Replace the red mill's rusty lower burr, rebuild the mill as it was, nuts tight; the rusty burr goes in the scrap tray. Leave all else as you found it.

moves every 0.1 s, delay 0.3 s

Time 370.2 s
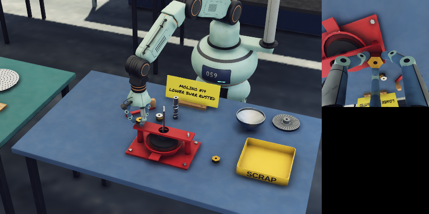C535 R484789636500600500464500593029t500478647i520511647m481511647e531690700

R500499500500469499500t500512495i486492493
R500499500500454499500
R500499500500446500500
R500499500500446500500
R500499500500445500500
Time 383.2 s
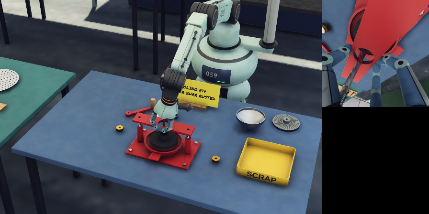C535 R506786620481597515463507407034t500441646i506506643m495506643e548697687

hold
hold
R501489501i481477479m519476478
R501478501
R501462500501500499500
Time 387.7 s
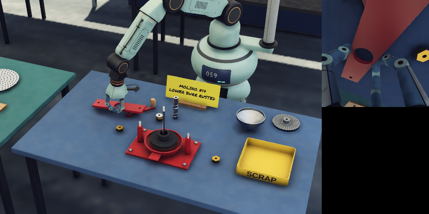C535 R454810684491599508463504407034t500440646i506505643m495505643e513690716

hold
hold
R500498500500500500500t500532496i485482486m514482486
R500497500t500511500i495494496m505494496
R500493501t500499500i501500500m499500500
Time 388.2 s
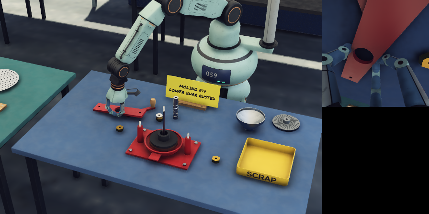C535 R455815684491599507463504407034t500440646i506505643m495505643e512693716

R500490500t500497500i503501500m497501500
R501484500t500495500i504501500m496501500
R501479500t500486500i529515502m473514502
R501468500500499500500t500479500i546525503m454525503
R502456498500499501500t500485500i546526502m453526502
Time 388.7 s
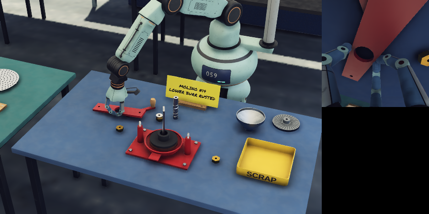C535 R454813685491599507463503407039t500437646i508507644m493506644e512692716

R505449494500499503500m467518500
R509449489500498504500t500499500i515508498
R515450484499497504500t500501500i506503499
R519453478499496505500t500505500m497501499
R523457473499496506500t500508500
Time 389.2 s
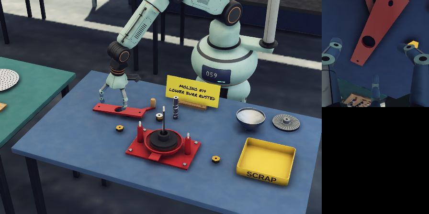C535 R455793683488599506464502407122t500418646i554532648m446531648e519678719

R526462469499496506500t500510500
R528467467499496506500t500508500
R530471466499496506500
R531475463498496506500
R532478461498496507500
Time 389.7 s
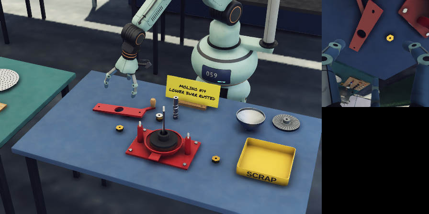C535 R466769671477597503471496404126t500426647i560535647m440534646e534663720

R533481461498496507500
R534484461498495506500
R535487459498495505500
R535490458498496505500
R535494458498497505500
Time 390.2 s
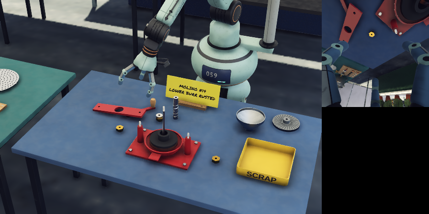C535 R483755651465594498479490403123t500430647i560535647m440534646e548657716

R535499459498497505500
R530507464498497504500
R524516473499498503500
R513527485
R504537495
